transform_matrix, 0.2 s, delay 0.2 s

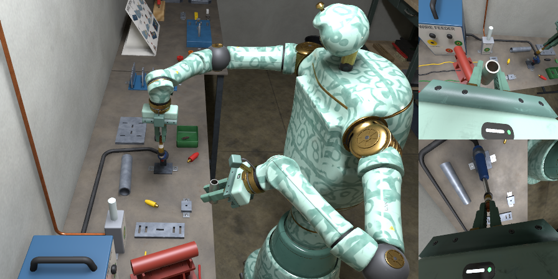R 569 -126 224, 0 -1 -100, -98 19 0, 8. L 474 228 311, 76 -32 -57, -39 -92 0, 24. Base. Camera 634 945 1067, -17 -77 -62, -98 17 5
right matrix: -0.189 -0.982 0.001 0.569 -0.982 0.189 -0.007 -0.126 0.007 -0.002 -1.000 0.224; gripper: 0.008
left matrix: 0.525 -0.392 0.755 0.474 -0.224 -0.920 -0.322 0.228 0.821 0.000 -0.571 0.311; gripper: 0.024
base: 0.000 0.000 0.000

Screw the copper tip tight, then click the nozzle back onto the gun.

right matrix: -0.700 -0.714 -0.003 0.568 -0.714 0.700 0.002 -0.125 0.001 0.004 -1.000 0.224; gripper: 0.000
left matrix: 0.524 -0.392 0.756 0.473 -0.224 -0.920 -0.322 0.228 0.822 0.000 -0.570 0.312; gripper: 0.014
